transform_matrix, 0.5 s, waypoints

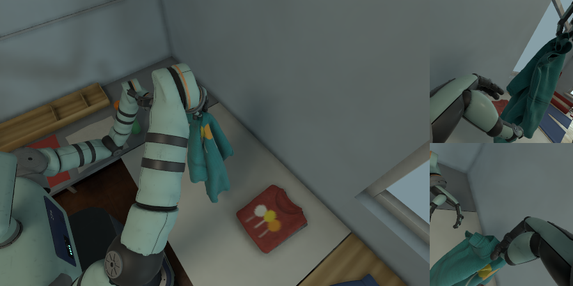R 578 -18 534, 0 0 -100, 77 63 0, 0, tips 8 43 101, 16 27 98, 2 50 109. L 542 114 371, -20 -92 -33, -98 21 2, 61, tips 13 -3 105, 18 -77 106, 4 -76 105. Base. Camera 417 -377 980, 28 49 -83, 84 -54 -3
right matrix: -0.632 0.775 -0.001 0.578 0.775 0.632 -0.002 -0.018 -0.001 -0.002 -1.000 0.534; gripper: 0.000; thumb: 0.008 0.043 0.101; index: 0.016 0.027 0.098; middle: 0.002 0.050 0.109
left matrix: -0.053 -0.977 -0.205 0.542 -0.321 0.211 -0.923 0.114 0.945 0.017 -0.325 0.371; gripper: 0.061; thumb: 0.013 -0.003 0.105; index: 0.018 -0.077 0.106; middle: 0.004 -0.076 0.105
base: 0.000 0.000 0.000

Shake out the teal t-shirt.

right matrix: -0.744 0.668 -0.001 0.578 0.668 0.744 -0.003 -0.019 -0.002 -0.003 -1.000 0.523; thumb: 0.018 0.070 0.082; index: 0.014 0.016 0.090; middle: 0.005 0.027 0.096
left matrix: -0.055 -0.967 -0.250 0.567 -0.206 0.256 -0.944 0.088 0.977 -0.001 -0.213 0.381; gripper: 0.062; thumb: 0.013 -0.002 0.105
